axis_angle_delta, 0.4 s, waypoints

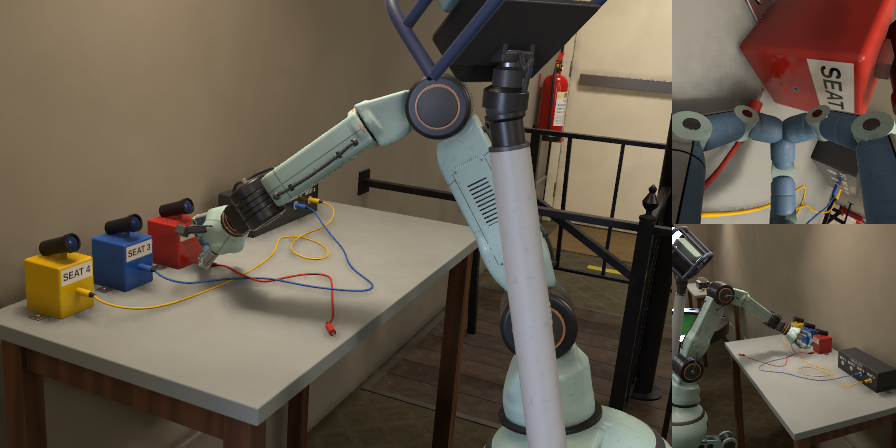R 635 15 865, 73 -40 -56, 14 -71 69, 0, tips 0 -9 133, 6 3 132, -6 3 133. Base. Camera -238 1186 1336, 43 -86 -27, -88 -46 5

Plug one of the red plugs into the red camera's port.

position: -0.4 0.0 0.1; rotation: 0.14 0.61 -0.78 0.1; gripper: 3.1; thumb: 0.0 -1.4 0.1; index: 1.5 0.8 0.1; middle: -1.4 0.8 0.0
base: 0.0 0.0 0.0
